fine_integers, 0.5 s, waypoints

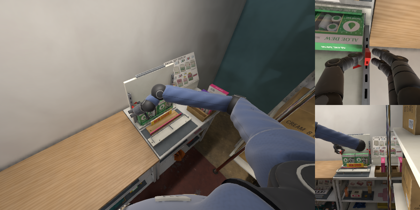R 738 19 1082, 58 32 -75, -46 89 3, 22, tips 0 -23 176, 15 21 178, -15 22 178. Base. Camera 136 -22 1749, 68 -14 -72, -20 -98 0
73802,1872,108160,-5620,23703,2520,2246,0,-2341,17617,1517,2115,17807,-1517,2194,17840,0,0,0

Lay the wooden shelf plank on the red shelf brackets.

71774,760,110038,-5659,23737,2448,2294,0,-2311,17641,1517,2172,17822,-1517,2251,17865,-2,-2,-2
